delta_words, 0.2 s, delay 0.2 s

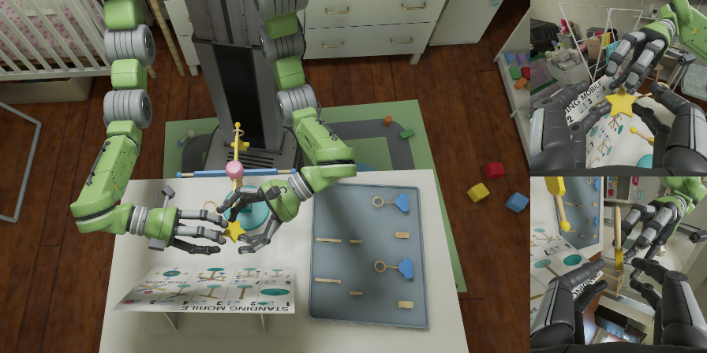R -155 823 222, 93 35 -13, 36 -92 13, 36, tips 18 -26 146, 18 26 146, -18 25 146, -18 -26 146. L -115 820 238, -84 31 -44, -48 -5 88, 82, tips 19 49 147, 18 -49 147, -18 -17 146, -18 27 147. Base. Camera 1201, -6 91 40, 100 7 0

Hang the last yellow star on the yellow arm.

R right 18 down 7 near 2 tipaway 0 close 12t500507500i500493500m500492500r500507500 L right 0 close 1t500500500i500500500m500510496r500490498 B500500500
